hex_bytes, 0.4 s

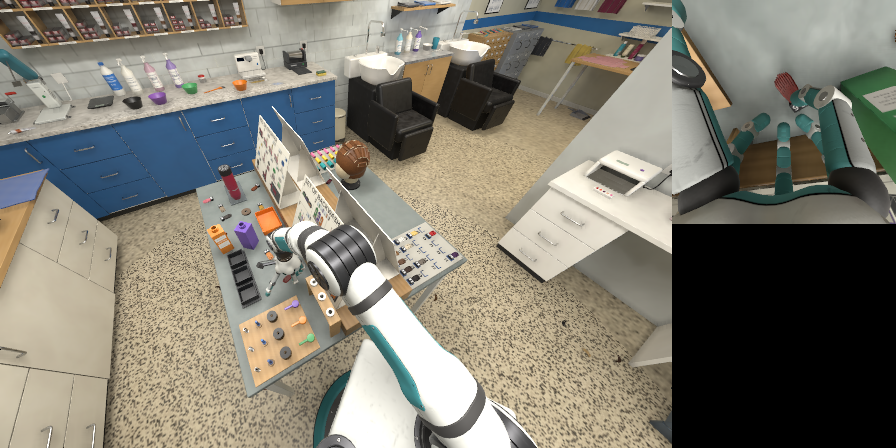R -187 861 441, 0 100 0, 64 0 77, 95, tips 0 -119 127, 25 -8 147, 12 22 148, -14 18 146, -25 -8 147. Base. Head 25 50. Camera 903, 0 77 64, 100 0 0

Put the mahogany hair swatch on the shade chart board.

8658BE80F8008008006888008008008008008008087E77FF800800800800800800800800800800800
